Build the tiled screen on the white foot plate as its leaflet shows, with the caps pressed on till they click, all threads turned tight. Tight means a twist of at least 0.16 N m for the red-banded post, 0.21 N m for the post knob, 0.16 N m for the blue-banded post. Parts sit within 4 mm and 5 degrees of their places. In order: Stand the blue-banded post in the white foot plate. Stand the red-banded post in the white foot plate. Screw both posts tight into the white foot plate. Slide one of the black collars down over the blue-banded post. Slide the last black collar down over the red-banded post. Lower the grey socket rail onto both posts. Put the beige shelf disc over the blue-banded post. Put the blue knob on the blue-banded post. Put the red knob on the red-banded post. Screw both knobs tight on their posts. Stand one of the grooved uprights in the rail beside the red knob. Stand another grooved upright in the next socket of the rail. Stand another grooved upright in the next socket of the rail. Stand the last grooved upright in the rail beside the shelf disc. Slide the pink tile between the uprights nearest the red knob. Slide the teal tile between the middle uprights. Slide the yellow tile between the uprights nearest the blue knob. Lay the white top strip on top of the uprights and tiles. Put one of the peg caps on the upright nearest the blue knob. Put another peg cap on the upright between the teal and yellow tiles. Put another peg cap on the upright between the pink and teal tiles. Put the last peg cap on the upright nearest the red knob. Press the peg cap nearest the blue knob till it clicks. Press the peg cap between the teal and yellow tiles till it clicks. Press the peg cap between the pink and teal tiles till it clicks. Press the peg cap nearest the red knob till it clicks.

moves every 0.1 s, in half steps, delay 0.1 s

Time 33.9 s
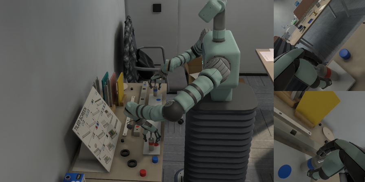C529 R521762728500600501407500537043t512511604i518567605m503567605e595715770 L508762586500600500401500511044t513489605i518433606m503433605e533692546

R504494498497400501500 L503496499500402500500
R504496498498398499500 L504498498502402501500
R506496499498402499500 L503498499502404501500
R502494501497416501500 L501498498502416501500
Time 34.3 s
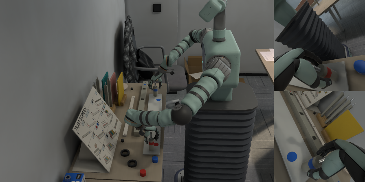C529 R522762727501600501408502462043t512511604i518567605m503567605e594692782 L508762586500600499421500439044t513489605i518433606m503433605e541691537

R501494503497426501500e441426504 L503498499502426501500e541484464
R500494504499430502500 L502496501502430501500
R500496504500428500500e474502493 L502496501500428500500
R500496500498424499500 L504498500500424500500
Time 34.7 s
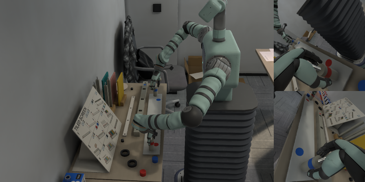C529 R521761728500600501443501418043t512511604i518567605m503567605e583677783 L508762586500600500467500405044t513489605i518433606m503433605e551688529

R504494498497414501500 L504498500501416503500
R504494498497406501500 L503498499499406502500
R501496498500410500500 L503498499499410502500
R500496500500418500500 L503498502502422501500e525488487
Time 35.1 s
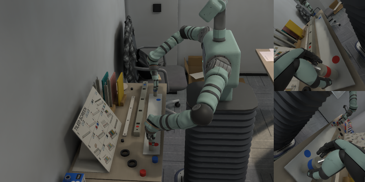C529 R522761728500600499507499400043t512511604i518567605m503567605e577684780 L508762586501600498534498406044t513489605i518433606m503433605e560682523

R502496501500422500500 L505496508504426500500e547536489
R502496501502416501500 L504498505502416501500e566578496
R502496501503406499500 L501496498499406502500
R502496501503402499500 L498496496498400503500
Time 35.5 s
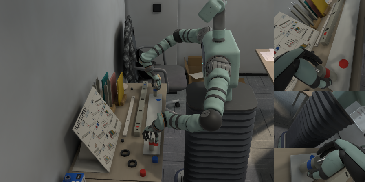C529 R522761728500600499565499424043t512511604i518567605m503567605e566688774 L509762587502600500582499443044t513489605i518433606m503433605e569688521

R500498500503402502500 L497496498498398503500
R497498501503400502500 L497496498499398502500
R499498502503404499500 L501496498497402501500
R499498502503422499500e468492476 L503496499497422501500
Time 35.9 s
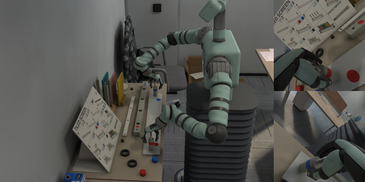C529 R521761728500600499600500490043t512511604i518567605m503567605e554689766 L508762586500600501599499516044t513489605i518433606m503433605e578711529

R500496500502444501500 L502498501497444501500
R503496499502472501500 L503498502496470500500
R503498499502492501500
hold
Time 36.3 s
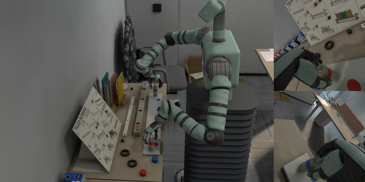C529 R521761728500600499597500525043t512511604i518567605m503567605e549688762 L508762586500600500587500550044t513489605i518433606m503433605e580726543

hold
Rt500503500i500497500m500497500 Lt500497500i500503500m500503500
Rt500505500i500495500m500495500 Lt500495500i500506500m500505500
Rt500505500m500495500 Lt499495500m500505500
Rt500505500i500495500m500495500 Lt499495500i500507500m500505500
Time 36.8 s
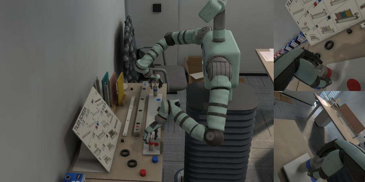C529 R521761728500600500597500525039t512513605i518564605m503564605e549688762 L508762586500600499587500549039t513487605i518435606m503435605e579727543

Rt500504500i500496500m500495500 Lt500495500i500507500m500505500
Rt500504500i500496500m500495500 Lt500495500i500507500m500505500
Rt500504500i500496500m500495500 Lt500495500i500508500m500505500
Rt500499500i500496500m500495500 Lt500498500i500503499m500505500
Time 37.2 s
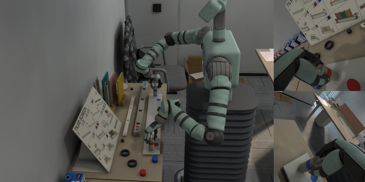C529 R521761728500600500597500525029t513517605i518560605m504559605e549688762 L508762586500600499587500549028t513482605i518442606m503441605e579727543

Rt500499500i500496500m500495500 L503498499t500500499i500502499m500505500
Ri500498500m500500499 Lt500494499i500508498m500501499
Rt501510498i500496499m500498499 Lt501486497i499513497m500503498
Rt501518496i500492497m500495498 Lt502479494i499517495m501506497
R502496501500502500500t502519495i500490497m500494498 L503498499500502500500t502478493i499518494m501507497
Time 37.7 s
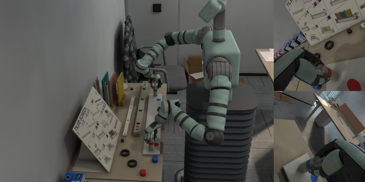C529 R521761728500600500597500525024t513519604i518555605m503555605e549688762 L508762586500600499587500549023t513480605i518445606m503444605e579727543

R502496501500520500500t501514497i500492498 L503498499500520500500
R503496499500544500500 L503498499500544500500m500506498
R503496499500570500500t502516496i499491497 L502498501501570498500
R503496499500590500500t503518495i499490497m501494498 L502498501501590498500
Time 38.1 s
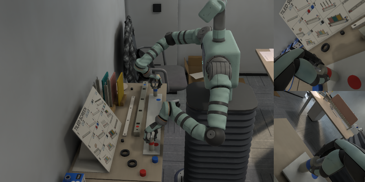C529 R521761728500600500600500508023t512520604i518555605m503555605e550688763 L508762586500600499594500534022t513479604i518445606m504445605e579721537

R503496499500598500500t503520494i499489496m501493497 L504498500502598501500
R502496501500600500500 L504498500503600499500
R502496501499598502500 L504498500501600498500
R502496501499594502500 L504498500501596498500
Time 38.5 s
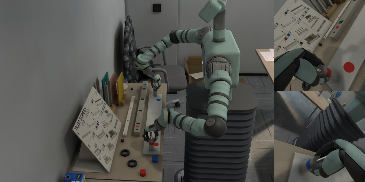C529 R521761728500600500574500433022t512520604i518555605m504555605e559688770 L508762587501600499589499455022t512479604i518446606m503445605e575698523

R502496501500586500500e554484534 L503498499503586499500e429410501
R502496501500578500500 L502498497502576501500
R502496501499578502500 L500498496500576500500
R503496502499588502500 L501498498498588499500
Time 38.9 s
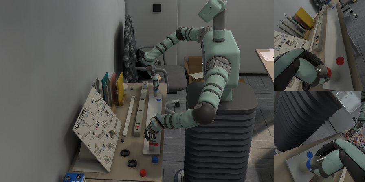C529 R521761728500600500519500402022t512521604i518555605m504555605e571685777 L508762586500600499544499410022t513479604i518445606m503445605e562679522

R502498501500594500500 L501498498500594500500
R502498501500588500500t504518495i499487496m500491497 L501498498503590499500
R502498504502582501500 L501498498501584498500
R503498502500576500500 L500498500498578499500
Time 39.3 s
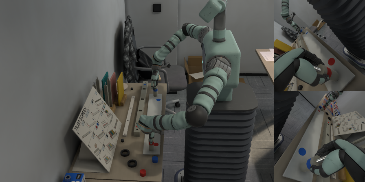C529 R521761728501600501453501411022t512522604i519556605m504556605e581680782 L509762586500600501479501402022t513479604i518445606m503445605e555685526

R504498498497570501500e536516506 L500498500497572501500
R504498498499570502500e557558502 L500498500499570502500
R504498500500580500500 L503498499499580502500
R503498499500592500500 L501498498497594501500
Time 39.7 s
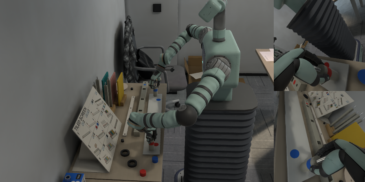C529 R521761728501600500414501449022t512522604i519556605m503556605e589683783 L509762586500600501430500429022t514479604i518445606m503445605e546689533

R502498501501600503500 L500498500498600499500
R502498501501602503500 L500498500498600499500
R502498501502600501500 L500498500497600501500
R502498501503598499500 L500498500499600502500e465492537
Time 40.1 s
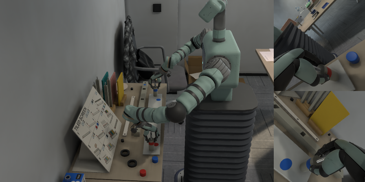C529 R521761728500600499402501522022t513521604i519556605m503555605e596702778 L508762586501600501400501496022t514479604i518445606m503445605e535691543

R502498501503584499500 L500498500499584502500
R503498499502562501500 L499498502497562501500
R503498499502534501500 L501498503499536502500
R503498499503512499500
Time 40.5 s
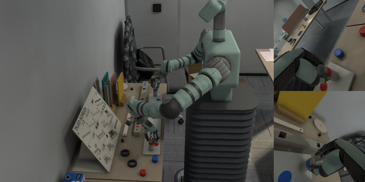C529 R521761728500600499429501570022t514521604i519556605m503555605e594723762 L508762586501600500413500550022t514479604i518445606m503445605e530690548

hold
hold
Rt501516496i498489497m500494498 Lt500482495i499516495m500505498
Rt500507499i499495499m500497499 Lt500492498i499507498m500502499
Rt500499500i501500500m500501500 Lt500501500i500499500m500499500
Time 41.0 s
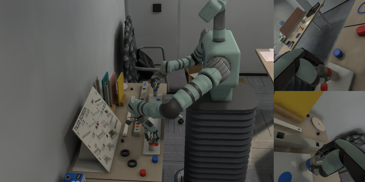C529 R521761728500600500431500572022t514521604i518556605m503555605e594725760 L508762586500600500414500552022t514479604i519445606m503445605e530690549

Rt500499500i501501500 Lt500501500m500499500
Rt500498500i500502500m500502500 Lt500502500i500499500m500498500
Rt500498500i500502500m500502500 Lt500502500i500498500m500498500
Rt500496500i500504500m500505500 Lt500504500i500496499m500496500
Rt499492500i500509500m500510500 Lt499508500i499488498m500491500
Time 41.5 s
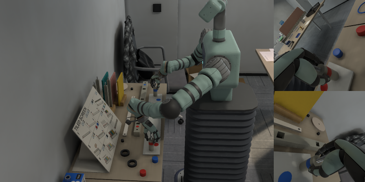C529 R521761728500600500431500572028t514518605i519559605m503558605e594725760 L508762586500600500414500552028t514482604i519442607m503442605e530690549

R502496501t499494500i499507500 Li499490499
L501496498t499504500i499494500
hold
Li500501500
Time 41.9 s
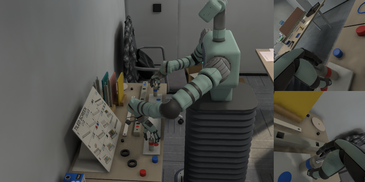C529 R521761728500600500431500572042t513512605i518566605m503567605e594725760 L508762586500600500414500552044t513489604i518432606m503433605e530690549

Ri500501500
R501498498499484502500 L503498499500484500500
R501498498499462502500 L503498499500462500500
R502496501500436500500 L503498499500436500500
R502496501500414500500 L503496502500414500500
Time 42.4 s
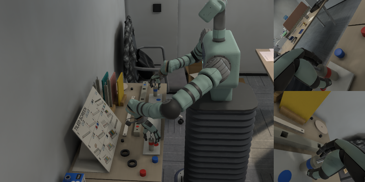C529 R521761728500600500421500562043t513512605i518567605m503567605e594720765 L508762586500600500408500539043t513489604i518433605m503433605e531690548

R503496499500402500500e504386573 L503496502500404500500
R503496499498398499500 L503498499500402500500
R504496498498398499500 L501498498502400501500
R504496498497400501500 L501496498502402501500
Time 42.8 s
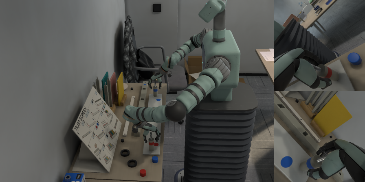C529 R521761728501600501400501495043t513511605i518567605m503567605e595698780 L508762586500600499405500470043t513489604i518433605m503433605e536689541

R502496501497412501500 L503496499502412501500
R501494503497424501500e443422505 L502498501502424501500
R500494504497430501500 L502498501502430501500
R499496506500430500500 L502498501500428500500
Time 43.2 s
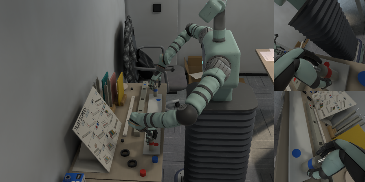C529 R522761727500600500426501433043t513511605i518567605m503567605e586679783 L508762586500600499445500416043t513489604i518433605m503433605e547687531

R499496502500424500500 L503498499500424500500
R502496497498416499500 L503496499502418501500e538470472
R502496497498408499500 L503498499501410503500
R501496498499410502500 L503498499499410502500
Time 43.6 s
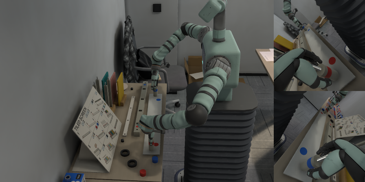C529 R521761728500600501475501403043t513511605i518567605m503567605e579680781 L508762586501600499502499400043t513489604i518433605m503433605e556682525

R501496498500420500500 L503498502500422500500
R502498501501428498500 L504496505502432501500e532516489
R502498501500424500500 L504496505502426501500e561564488
R503496499502412501500 L503498499499412502500
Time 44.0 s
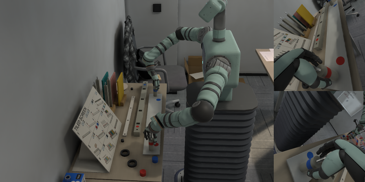C529 R521761728500600499537499407043t513511605i518567605m503567605e569685776 L508762587501600499559499419043t513489604i518433605m503433605e562679522

R503496499502404501500 L499498497499402502500
R502498501502402501500 L498496496500398504500
R500498500504402500500 L498496496498398503500
R499498502504402500500 L498498499497398501500
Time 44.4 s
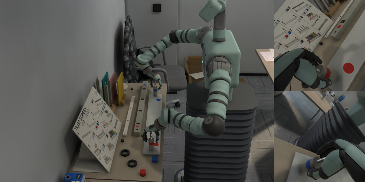C529 R522761728500600498589499454043t513511605i518567605m503567605e557688768 L508762587501600501597499478043t513489604i518433605m503433605e574699523

R501498503502412501500 L501498498497412501500
R502498501502432501500 L503496499497432501500
R502498501502458501500 L504498500497458501500
R503498499502482501500 L503498502497482501500
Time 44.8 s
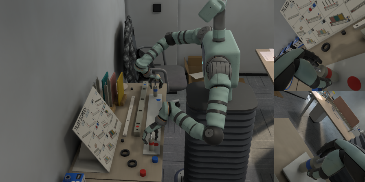C529 R521761728500600499598500518043t513511605i518567605m503567605e550688763 L508762586500600501591499542043t513489604i518433605m503433605e577720537

hold
hold
hold
Rt500505500i500495500m500495500 Lt500495500i500505500m500505500
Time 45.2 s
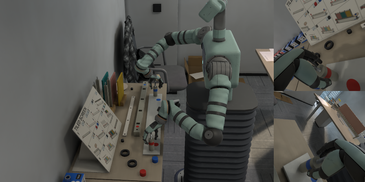C529 R521761728500600500597500526043t513511605i518567605m503567605e549688762 L508762586500600500587500550043t513489604i518433605m503433605e577724541

L503498499
Rt500505500i500495500m500495500 Lt500495500i500505500m500505500
Rt500505500i500495500m500495500 Lt500496500i500505500m500505500
Rt500505500i500495500m500495500 Lt500496500i500505500m500505500
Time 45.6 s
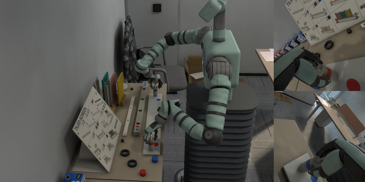C529 R521761728500600500597500525033t513516605i518562605m503562605e549688762 L508762586500600500587500549033t513484605i518438605m503439605e577724541

Ri500495500m500495500 Lt500496500i500505500m500505500
Rt500499500i500495500m500495500 Lt500496500i500506500m500505500
Ri500494500m500495500 Lt500495500i500506500m500505500
Ri500494500m500495500 Lt500497499i500503499m500501499
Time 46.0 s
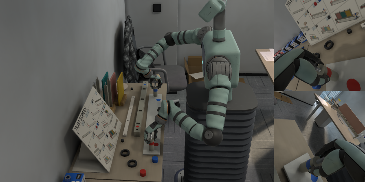C529 R521761728500600500597500525026t513518605i518556606m503556605e549688762 L508762586500600500587500549025t513481605i518443606m503444605e577724541

Rt500505499i500497499m500499499 Lt501489497i500507497m501503498
Rt500513497i499493497m500497498 Lt501482495i499512496m501505498
Rt501520495i499489496m501495498 Lt501480494i499513496m500507498
R500496500500512500500m501495498 L500496500500512500500t501487497i499509498m500505499
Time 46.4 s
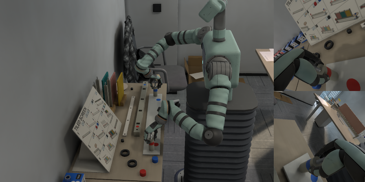C529 R521761728500600500597500525023t513519604i518554605m503554605e549688762 L508762586500600500587500549022t513479604i518444605m504444605e577724541

R503496499500532500500t501514497i500491497 L503496499500532500500
R503496499500556500500m500495498 L503498499500556500500t501486496
R503496499500580500500i499491497 L502498501500580500500t500484496i500511497m501505498
R503496499500594500500 L502498501500596500500t500482494i500512496
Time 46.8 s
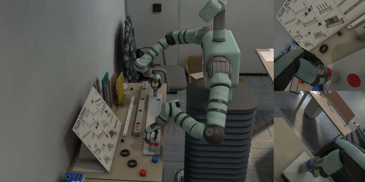C529 R521761728500600500600500493022t512519604i519554605m504554605e551688763 L508762586500600499598500520022t514479604i517444605m503445605e577716533

R501496498500598500500t503516496i499489497m500494498 L503498499501600498500t500481494m500506497
R500498500500598500500t503519495i499488496 L504498500501600498500
R502498501499596502500t503520494i499487495m500493497e557492540 L504498500501598498500t501481494
R502496501499590502500 L504498500503590499500e434404497
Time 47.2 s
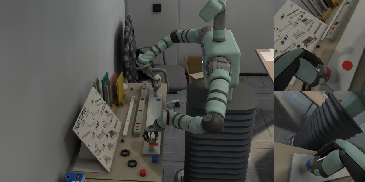C529 R521761728500600501568500427022t512520604i518554605m503555605e560688771 L508762587501600499584499446022t512479604i518445605m503444605e572693522

R501496503497578501500 L501496498503578499500
R501496503499570502500 L498496496500570500500t503484496i499510497m501506498
R502496501500576500500 L499498497500574500500t503483495i499511496e474508512
R502496501500588500500 L501498498501588498500t501482495i499513496
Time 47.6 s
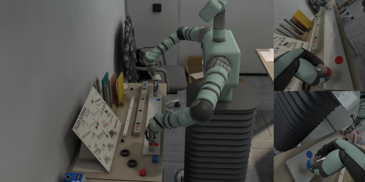C529 R521761728500600500514500401022t513521604i518555605m503555605e572685778 L508762586500600499540499408022t514478604i518444605m503444605e559677522

R502496501500592500500e543462522 L502496501503594499500t499482495
R501498503502586501500 L502496501503588499500m501507498
R501498503502580501500 L502496501500582500500
R503498502499572502500e526494507 L502496501498574499500
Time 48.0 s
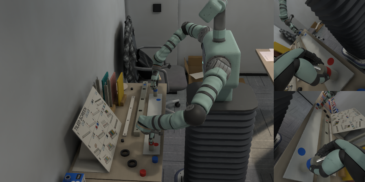C529 R521761728501600501449501414022t514521604i518556605m503555605e580678782 L508762586500600501474501403022t514478604i519444605m503444605e553684527

R504498500497566501500e548536506 L501496503498570499500
R504498500500566500500t500517495i499485495m501492497 L502496504498570499500
R504498500502580501500e554576493 L503496502499582502500
R502498501502594501500 L502496501499594502500
